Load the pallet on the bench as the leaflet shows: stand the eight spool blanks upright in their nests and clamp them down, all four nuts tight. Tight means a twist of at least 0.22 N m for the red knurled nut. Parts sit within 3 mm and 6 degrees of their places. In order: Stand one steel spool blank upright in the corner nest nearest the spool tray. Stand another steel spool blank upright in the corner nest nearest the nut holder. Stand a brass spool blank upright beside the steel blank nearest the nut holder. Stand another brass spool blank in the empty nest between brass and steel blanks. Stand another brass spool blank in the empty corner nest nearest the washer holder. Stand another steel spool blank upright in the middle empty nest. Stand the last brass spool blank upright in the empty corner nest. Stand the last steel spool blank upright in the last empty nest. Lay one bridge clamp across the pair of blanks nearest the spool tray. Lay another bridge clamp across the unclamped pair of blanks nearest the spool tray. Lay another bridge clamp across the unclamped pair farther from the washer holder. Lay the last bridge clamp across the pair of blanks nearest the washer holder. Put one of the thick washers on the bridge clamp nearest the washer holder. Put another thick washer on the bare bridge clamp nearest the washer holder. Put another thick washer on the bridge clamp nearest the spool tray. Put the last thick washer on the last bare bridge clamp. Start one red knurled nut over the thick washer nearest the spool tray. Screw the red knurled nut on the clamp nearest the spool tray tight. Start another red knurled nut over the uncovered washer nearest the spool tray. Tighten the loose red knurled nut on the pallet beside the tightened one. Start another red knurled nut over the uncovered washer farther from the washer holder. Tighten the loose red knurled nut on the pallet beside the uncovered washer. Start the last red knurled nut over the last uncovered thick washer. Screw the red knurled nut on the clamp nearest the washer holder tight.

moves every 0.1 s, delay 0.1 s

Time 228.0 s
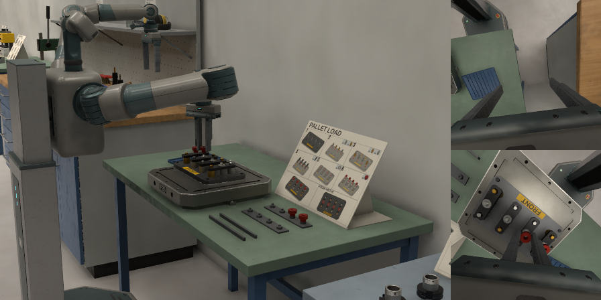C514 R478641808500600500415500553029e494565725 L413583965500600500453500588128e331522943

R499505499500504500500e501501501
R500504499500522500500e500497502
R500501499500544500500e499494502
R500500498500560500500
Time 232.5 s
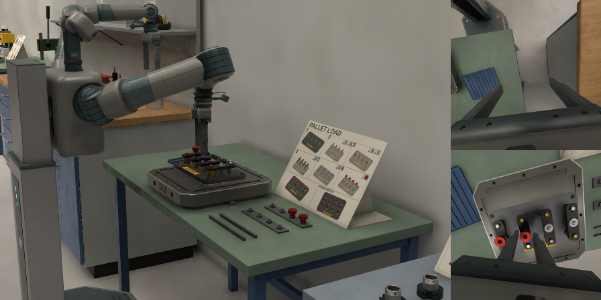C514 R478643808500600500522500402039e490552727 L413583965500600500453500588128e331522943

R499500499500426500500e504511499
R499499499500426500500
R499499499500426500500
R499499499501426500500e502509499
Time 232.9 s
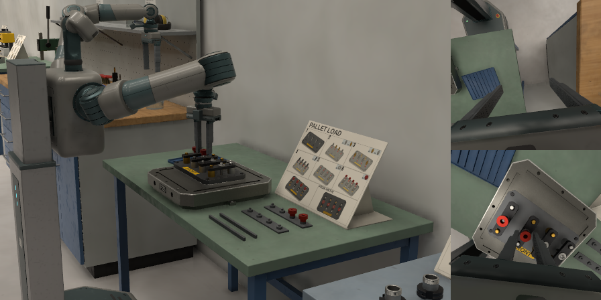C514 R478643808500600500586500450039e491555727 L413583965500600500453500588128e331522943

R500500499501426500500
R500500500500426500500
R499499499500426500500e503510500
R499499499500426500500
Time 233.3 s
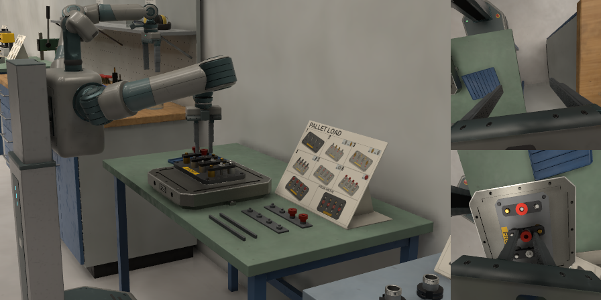C514 R478643808500600500596500529039e492558726 L413583965500600500453500588128e331522943

R499499499500427500500e502507501
R499500499500427500500
R500499499500426500500
R500500499500426500500e502508501
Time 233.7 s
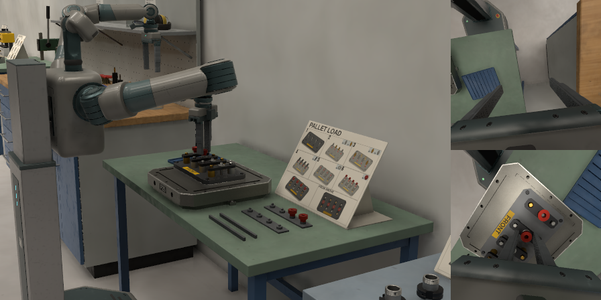C514 R478643808500600500544500590039e493561726 L413583965500600500453500588128e331522943

R500499499500426500500
R499499499500426500500
R499499499500426500500e502508501
R499500499500426500500
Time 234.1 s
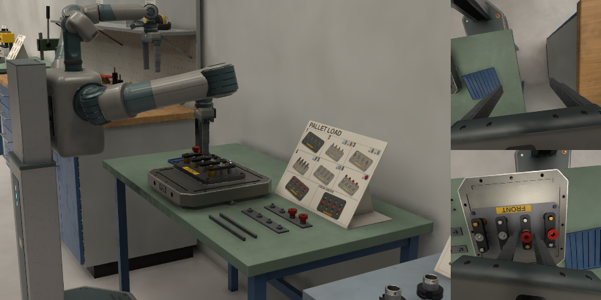C514 R478643808500600500464500593039e494564725 L413583965500600500453500588128e331522943

R500499499500426500500
R500499499500426500500e502507501
R500499499500434500461
R499500499500472500500
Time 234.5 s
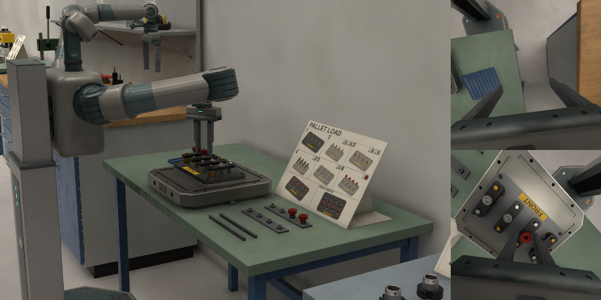C514 R478643808500600500407500537036e494567725 L413583965500600500453500588128e331522943

R500500499500516499500e500498501
R500500499500550499500
R500500499500566500500e499494500
R500500499500571500500
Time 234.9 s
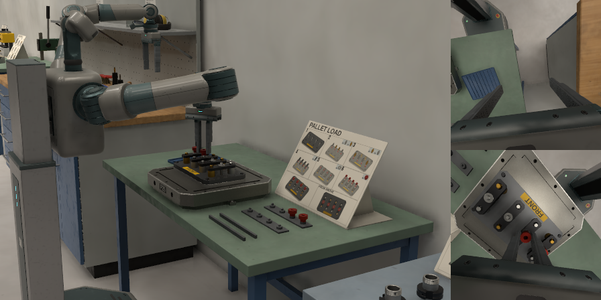C514 R478643808500600500413500549028e494566725 L413583965500600500453500588128e331522943

R500500499500573500500e498491502
R501500499500574500500
R501500498500574500500
R501500498500574500500e498491502
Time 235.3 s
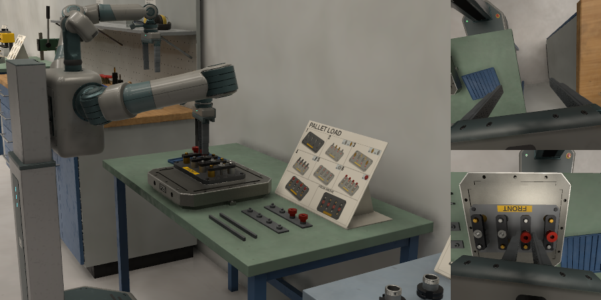C514 R478643809500600500476500597028e494564725 L413583965500600500453500588128e331522943

R501500498500574500500
R501500498499574500500
R501500497499574500500e498491504
R501500497499575500500
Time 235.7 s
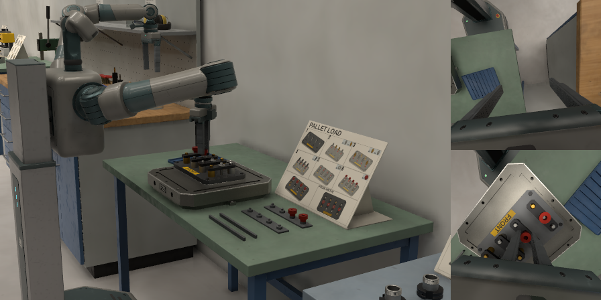C514 R478643809500600500554500584028e493562726 L413583965500600500453500588128e331522943

R501500497499575500500
R500500497500575500500e498491502
R500500496500574500500
R500500496499574500500
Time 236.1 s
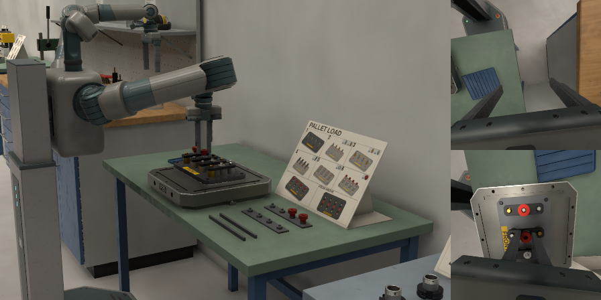C514 R478643809500600501599500517028e492559726 L413583965500600500453500588128e331522943

R500500496499574500500e498491503
R499500496499574501500e497489503
R499500496499574501500e497489503
R499500496500574501500e496488503
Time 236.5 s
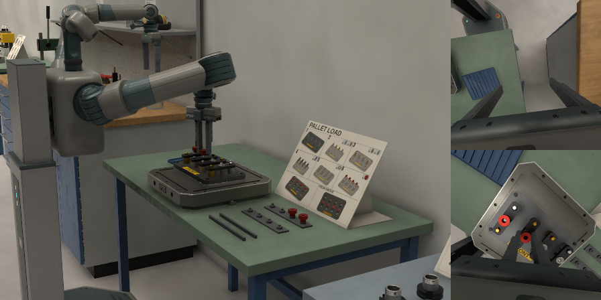C514 R478643809500600501580500440028e492556727 L413583965500600500453500588128e331522943

R498500497500574500500e497489504
R498500497500574500500
R498500497500574501500
R498500497500574501500e497490504
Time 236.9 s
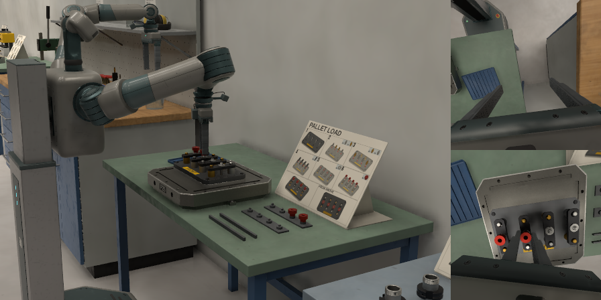C514 R479644809501600500510500401028e491552728 L413583965500600500453500588128e331522943

R498500497500574501500
R498500498500575501500
R498500498500571500500e496488506
R498500498500552500500
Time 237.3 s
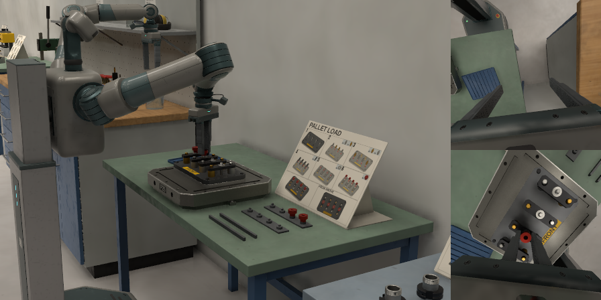C514 R479644808500600500434500425028e489549728 L413583965500600500453500588128e331522943

hold
hold
hold
hold
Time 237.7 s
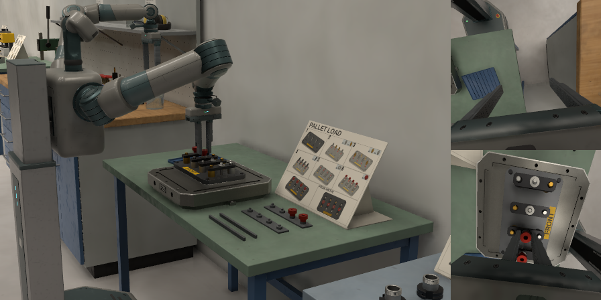C514 R478644808500600500412500452028e488546729 L413583965500600500453500588128e331522943

hold
R499499499500477500510
R499499499500454500500
R499499499500436500500e505512498
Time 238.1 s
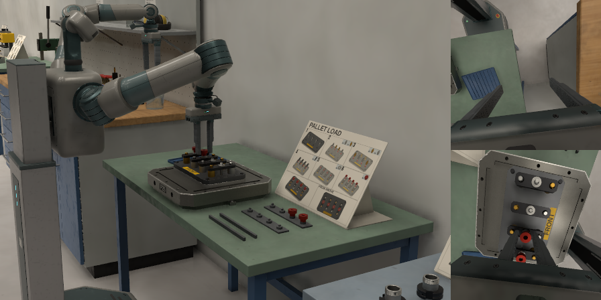C514 R478644808500600500418500443038e489546729 L413583965500600500453500588128e331522943

R499500499500429500500
R500500499500427500500
R500500499500427500500e504512498
R500499499500427500500
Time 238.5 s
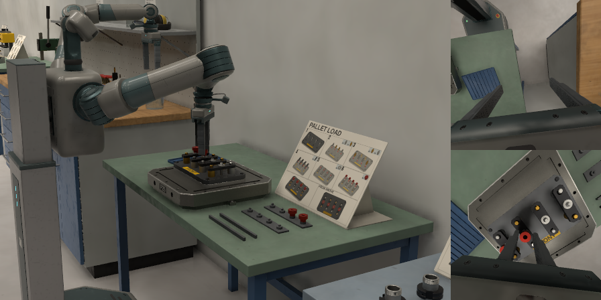C514 R478644808500600500481500402038e490550728 L413583965500600500453500588128e331522943

R499499499500426500500
R499499499500426500500e504512499
R499500499500426500500
R499500499500426500500e503509499
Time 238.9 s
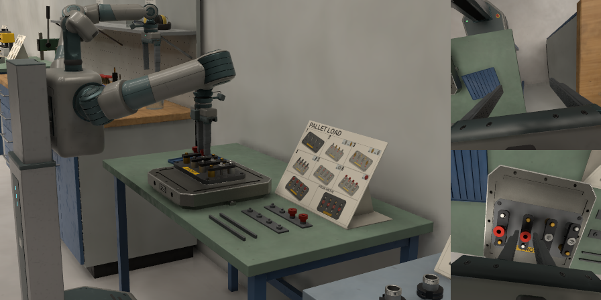C514 R478644808500600500559500419038e491554727 L413583965500600500453500588128e331522943

R499500499501426500500
R500499499501426500500e502508499
R500499499500426500500
R500499499500426500500
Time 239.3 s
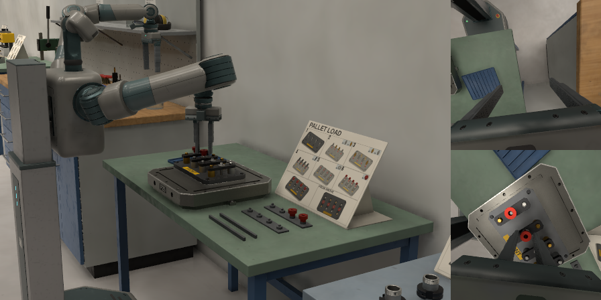C514 R478644808500600500599500488038e492557726 L413583965500600500453500588128e331522943

R499500499500426500500e503510499
R499500499500427500500
R499499499500427500500e502508500
R499499499500426500500
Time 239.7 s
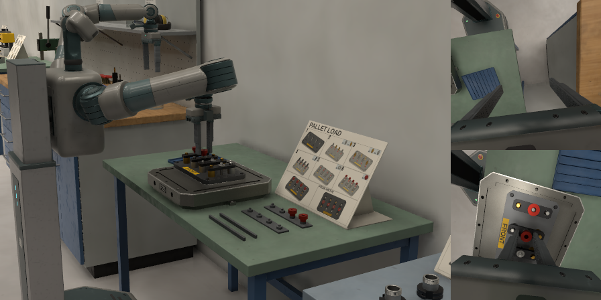C514 R478644808500600500576500565038e493560726 L413583965500600500453500588128e331522943

R499499499500426500500e502508500
R500500499500426500500
R500499500500426500500e502506501
R500499499500426500500
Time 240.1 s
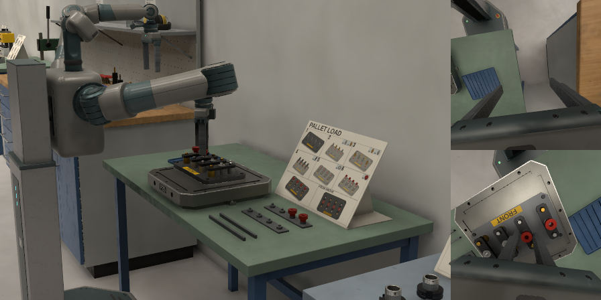C514 R478644808500600500504500600038e493563726 L413583965500600500453500588128e331522943

R499499499500426500500
R499499499500426500500e502508501
R499500499500426500500
R500500499500426500500e502506501
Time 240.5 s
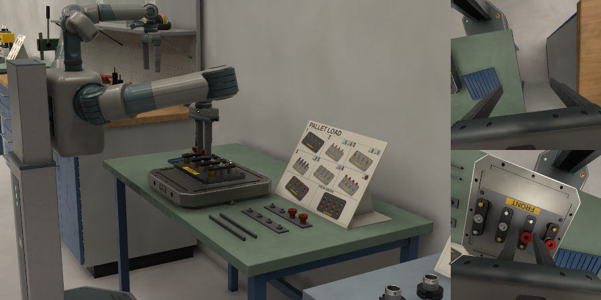C514 R478644808500600500430500571038e494565725 L413583965500600500453500588128e331522943

R500500499500434500462
R500499499500472499500
R499499499500516499500e500498501
R500499499500550499500
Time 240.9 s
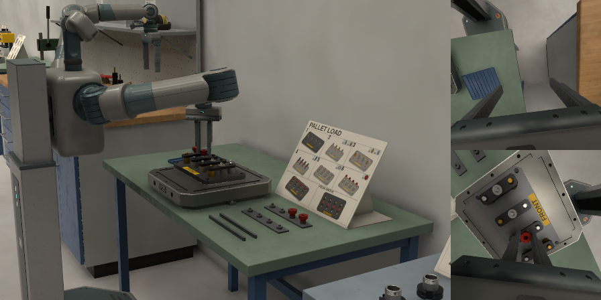C514 R478644808500600500402500521029e494567725 L413583965500600500453500588128e331522943

R500499499500566500500e499494500
R500499499500571500500
R500499499500573499500e499493501
R501499499500574499500e498490503
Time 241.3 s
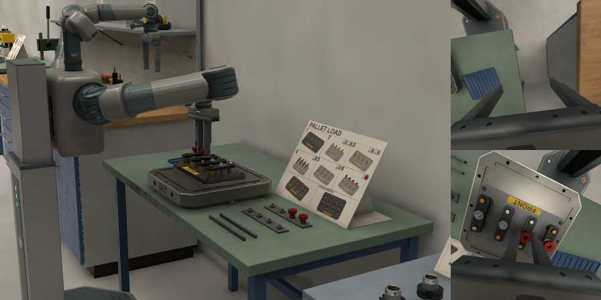C514 R478644808499600500439500579029e494566725 L413583965500600500453500588128e331522943

R501499499500574500500
R501499498500574500500
R501499498500574500500e498492502
R501499498499574500500
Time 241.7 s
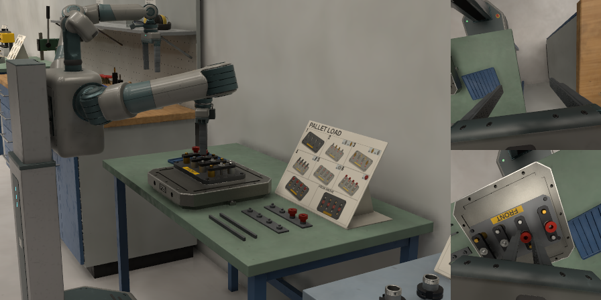C514 R478644809500600500516500599029e494563726 L413583965500600500453500588128e331522943

R501499497499575500500
R501499497499575500500e498490502
R501499497499574500500
R500499496499574500500
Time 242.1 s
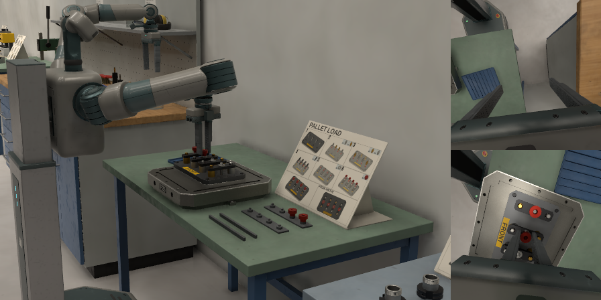C514 R478644809500600501583500555029e493561726 L413583965500600500453500588128e331522943

R500499496499574500500e498490503
R500499496499574500500e498490503
R500499496499574500500e498490503
R499499496500574501500e497490502
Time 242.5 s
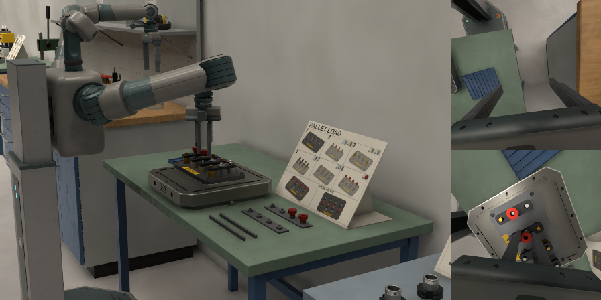C514 R478644809500600501597500477029e492558727 L413583965500600500453500588128e331522943

R499499496500574501500e497490502
R499499496500575501500e497490502
R498499496500575501500e497490504
R498499497500574501500e497490504
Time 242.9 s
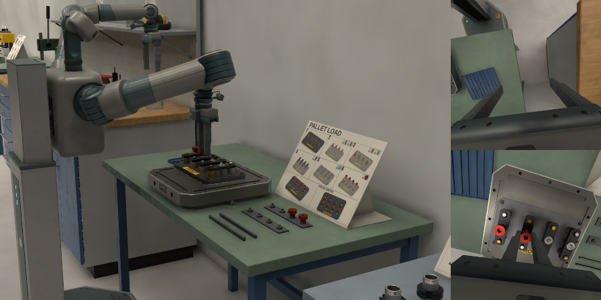C514 R479644809501600501549500413029e491554727 L413583965500600500453500588128e331522943

R498499497500574501500
R498499497500574501500
R498499497500574501500e496489504
R498499498500574501500
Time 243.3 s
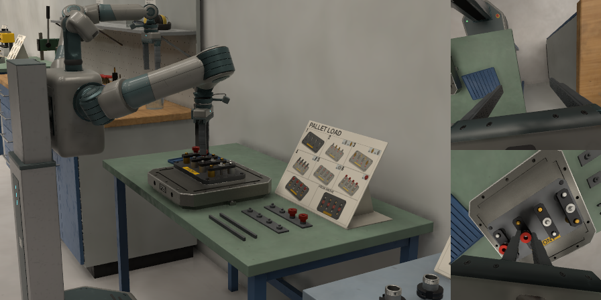C514 R479644809500600500469500405029e490551728 L413583965500600500453500588128e331522943

R498499498500570501500
R498499498500551500500
R498499498500529500500
hold
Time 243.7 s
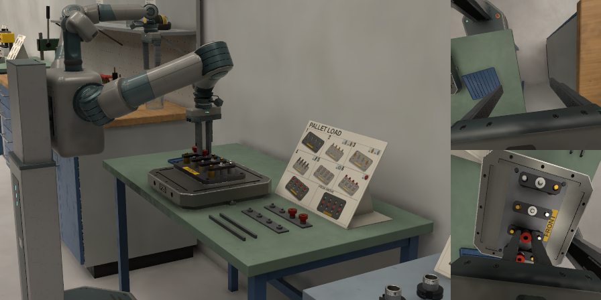C514 R478644808500600500415500447029e489548729 L413583965500600500453500588128e331522943

hold
hold
R499499499
R499499499500496500510
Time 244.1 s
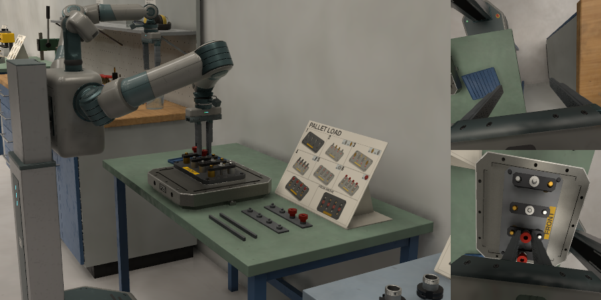C514 R478644808500600500412500453029e489547729 L413583965500600500453500588128e331522943

R499499499500477500500e501502501
R499499499500455500500
R499499499500438500500
R500499499500431500500e505513497
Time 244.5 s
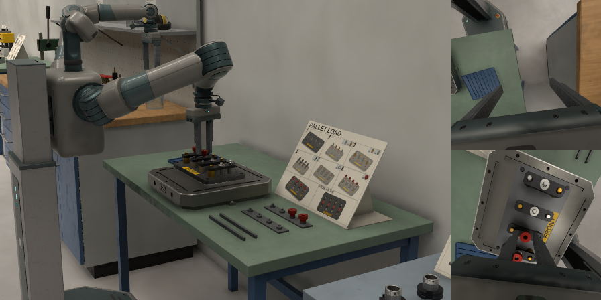C514 R478644808500600500429500429039e489548729 L413583965500600500453500588128e331522943

R500499499500428500500
R499500499500427500500e504511499
R499500499500426500500
R499499499500426500500e503509499
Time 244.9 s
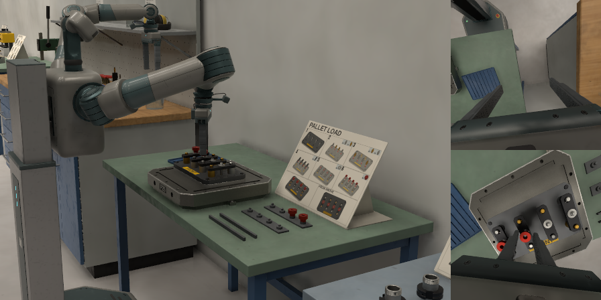C514 R478644808500600500501500400039e491552728 L413583965500600500453500588128e331522943

R499499499500426500500
R500499499500426500500
R500499499500426500500e504512498
R500500499501426500500e503511497
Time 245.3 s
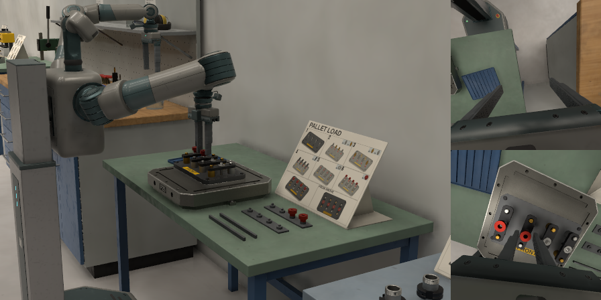C514 R478644808500600500574500433039e491555727 L413583965500600500453500588128e331522943

R500499499501426500500
R499500499500426500500e503509499
R499499499500426500500
R499499499500426500500e502508501
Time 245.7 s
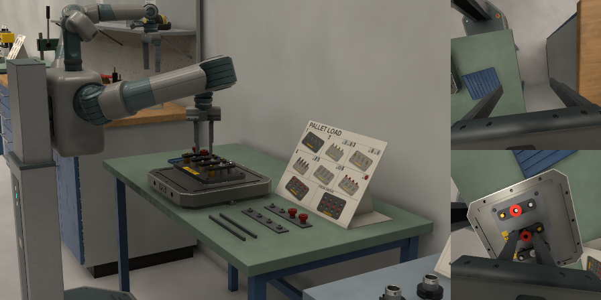C514 R478644808500600500600500509039e492558726 L413583965500600500453500588128e331522943

R499499499500427500500
R499500499500427500500
R499499499500426500500e502508501
R499499499500426500500
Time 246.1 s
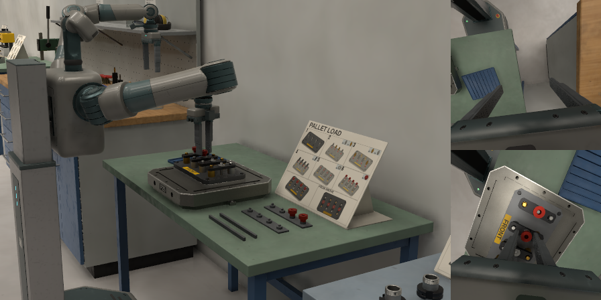C514 R478644808500600500561500579039e493561726 L413583965500600500453500588128e331522943

R500499499500426500500
R500499499500426500500e502508501
R500500499500426500500
R499500499500426500500e502506501
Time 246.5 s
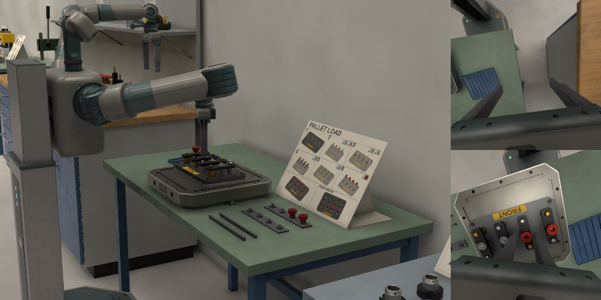C514 R478644808500600500484500599039e494564725 L413583965500600500453500588128e331522943

R499500500500426500500
R499499500500426499500
R499499499500426499500e502508501
R500499499500434500461
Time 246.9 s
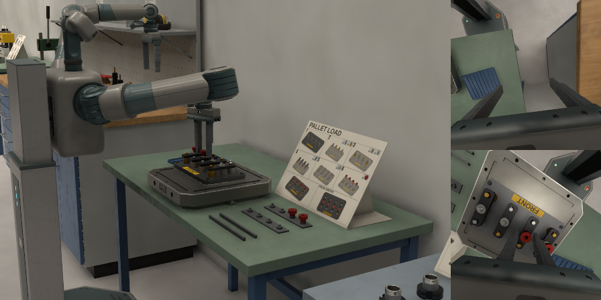C514 R478644808500600500417500555039e494566725 L413583965500600500453500588128e331522943

R500499499500472500500e500500501
R500499499500516500500
R500499499500550500500
R500499499500566500500e499494501
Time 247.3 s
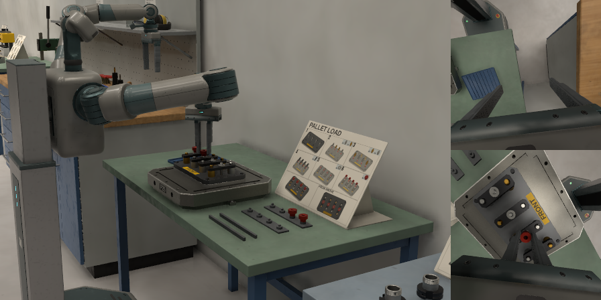C514 R478644808500600500406500533028e494567725 L413583965500600500453500588128e331522943

R500499499500572500500
R500499499500573500500e499492500
R500499499500574500500
R501499498500574500500e498491501
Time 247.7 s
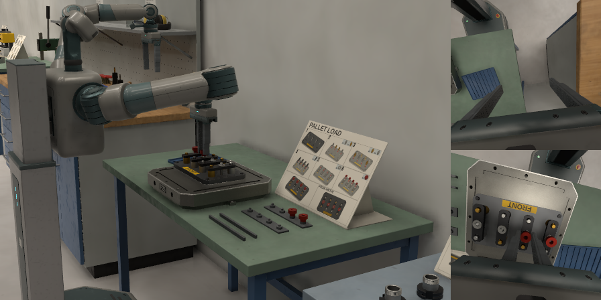C514 R478644808500600500456500590028e494565726 L413583965500600500453500588128e331522943

R501499498500575500500
R501499498500575500500
R501499498500575499500e498491502
R501499497500575500500
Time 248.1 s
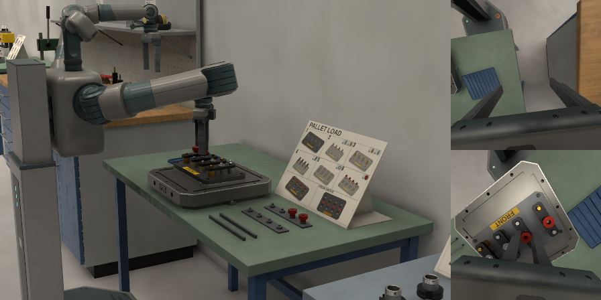C514 R478644809499600500536500593028e493563726 L413583965500600500453500588128e331522943

R501499497499574500500e498489502
R500499497499574500500
R500499497499575500500
R500499497499575500500e498490503
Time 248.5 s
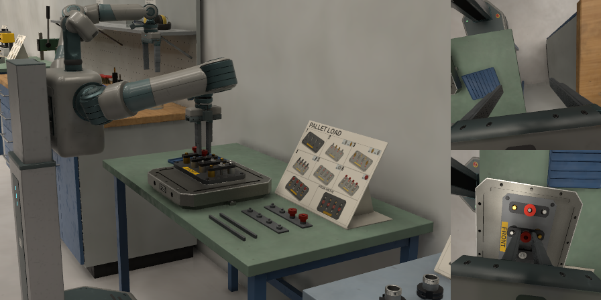C514 R478644809500600501593500538028e493560726 L413583965500600500453500588128e331522943

R500499496499575500500
R500499496499574500500
R499499496499574500500e497489503
R499499496499575500500e497488503
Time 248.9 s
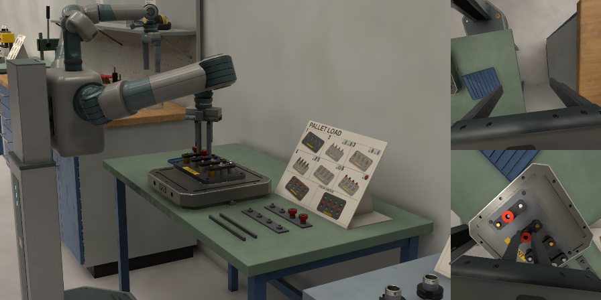C514 R478644809500600501590500457028e492557726 L413583965500600500453500588128e331522943

R499499497500575500500e497488504
R499499497500575500500
R499499497500574501500e497489504
R498499497500574501500
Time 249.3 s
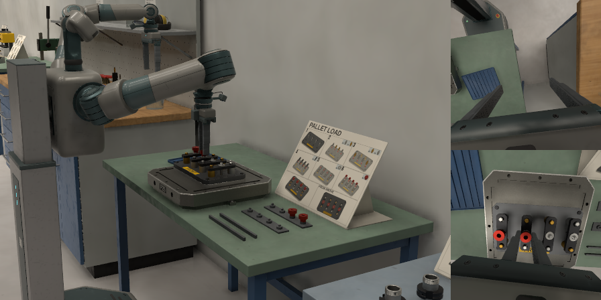C514 R479644809500600500530500405028e491554727 L413583965500600500453500588128e331522943

R498499497500574501500
R498499497500575500500e496489504
R498499498500575500500
R498499498500571500500
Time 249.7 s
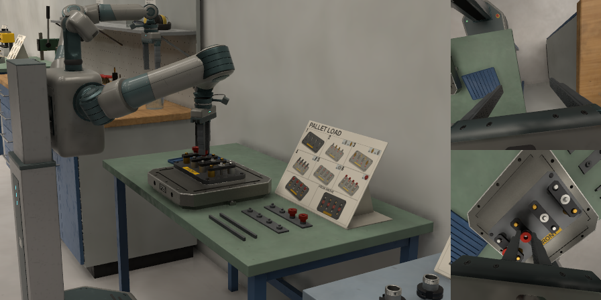C514 R478644809500600500451500413028e490550728 L413583965500600500453500588128e331522943

R499499498500552500500
Re498494503
hold
hold
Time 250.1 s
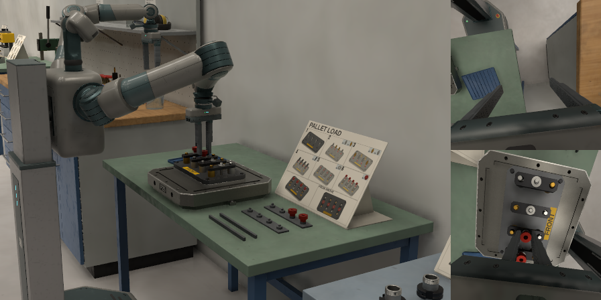C514 R478644808500600500413500451028e489548729 L413583965500600500453500588128e331522943

hold
hold
R499499499500478500510
R499499499500455500500
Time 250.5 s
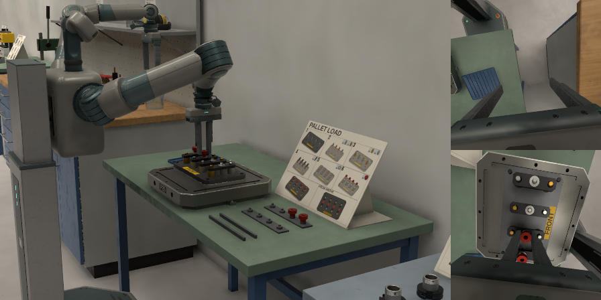C514 R478644808500600500413500451031e489547729 L413583965500600500453500588128e331522943

R499499499500437500500e505512497
R499499499500430500500
R500499499500427500500e504510499
R499499499500426500500
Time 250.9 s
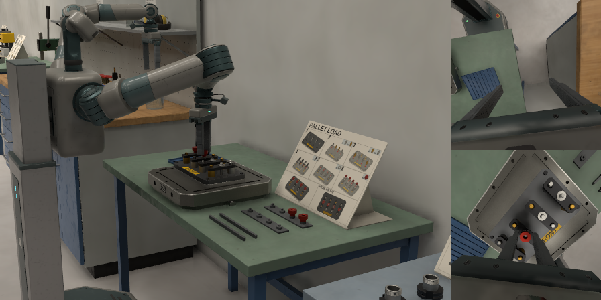C514 R478644808500600500461500408038e490550728 L413583965500600500453500588128e331522943

R499499499500426500500
R499499499500426500500e503510499
R500500499500426500500
R500499499500426500500
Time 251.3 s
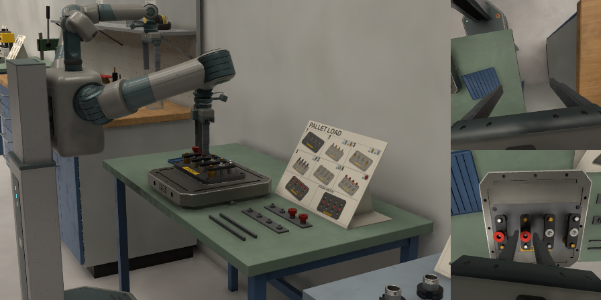C514 R478644808500600500541500409038e491553727 L413583965500600500453500588128e331522943

R500499499500426500500e503510500
R499499499500426500500
R499499499500426500500
R499500499500427500500e503510499
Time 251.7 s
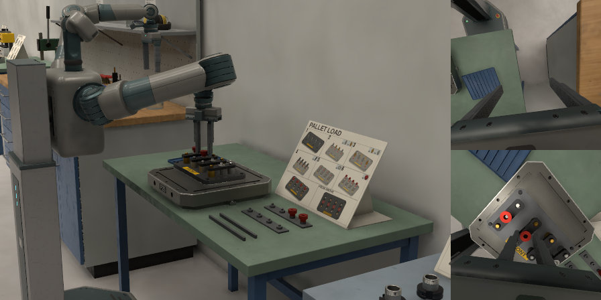C514 R478644808500600500595500469038e492556727 L413583965500600500453500588128e331522943

R499500499501427500500
R500500499500426500500e502507500
R499499499500426500500
R499499499500426500500
